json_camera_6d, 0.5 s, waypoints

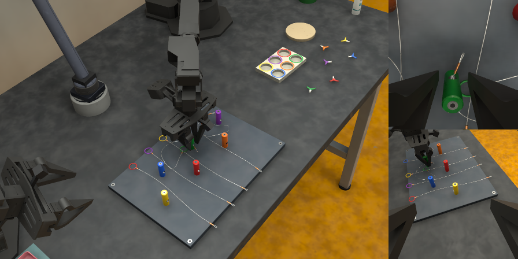R -203 105 785, 69 1 73, 57 61 -55, 66. L -7 31 1076, 3 69 72, -65 56 -51, 26. Camera 819, -7 -69 -72
{"right": {"position": [-0.203, 0.105, 0.785], "rotation": [0.452, -0.792, -0.411, 0.571, 0.610, -0.549], "gripper": 0.066}, "left": {"position": [-0.007, 0.031, 1.076], "rotation": [0.759, 0.456, -0.464, -0.650, 0.561, -0.512], "gripper": 0.026}}

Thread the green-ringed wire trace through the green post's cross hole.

{"right": {"position": [-0.203, 0.105, 0.786], "rotation": [0.451, -0.792, -0.411, 0.570, 0.610, -0.550], "gripper": 0.066}, "left": {"position": [0.003, 0.042, 1.068], "rotation": [0.751, 0.559, -0.351, -0.650, 0.534, -0.541], "gripper": 0.026}}
